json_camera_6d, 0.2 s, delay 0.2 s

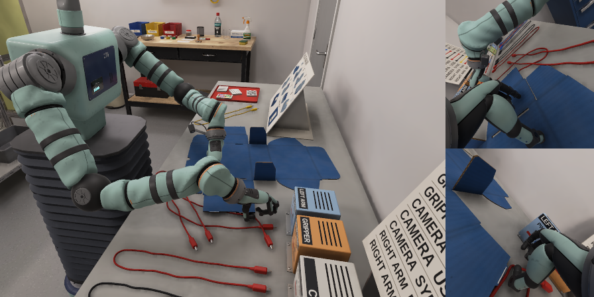R 102 184 735, 21 84 50, 98 -21 -5, 19, tips 9 19 89, 13 65 92, 5 36 62. L -29 86 882, -1 87 49, -12 -48 87, 51, tips 17 6 103, 15 -80 107, 5 -36 62. Base. Camera 532, 1 -86 -50
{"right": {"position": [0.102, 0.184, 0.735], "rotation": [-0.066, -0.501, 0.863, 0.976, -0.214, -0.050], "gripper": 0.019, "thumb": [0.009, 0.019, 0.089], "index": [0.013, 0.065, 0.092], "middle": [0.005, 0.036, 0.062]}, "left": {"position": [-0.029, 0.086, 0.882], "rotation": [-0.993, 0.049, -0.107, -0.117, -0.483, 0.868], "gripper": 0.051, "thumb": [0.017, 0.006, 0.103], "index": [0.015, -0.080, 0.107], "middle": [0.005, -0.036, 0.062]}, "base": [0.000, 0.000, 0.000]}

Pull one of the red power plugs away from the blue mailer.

{"right": {"position": [0.102, 0.184, 0.735], "rotation": [-0.066, -0.500, 0.863, 0.975, -0.218, -0.051], "gripper": 0.024, "thumb": [0.012, 0.014, 0.090], "index": [0.013, 0.066, 0.092], "middle": [0.005, 0.036, 0.062]}, "left": {"position": [-0.030, 0.097, 0.891], "rotation": [-0.993, 0.046, -0.105, -0.114, -0.495, 0.861], "gripper": 0.036, "thumb": [0.017, 0.005, 0.103], "index": [0.016, -0.074, 0.107], "middle": [0.005, -0.036, 0.062]}, "base": [0.000, 0.000, 0.000]}
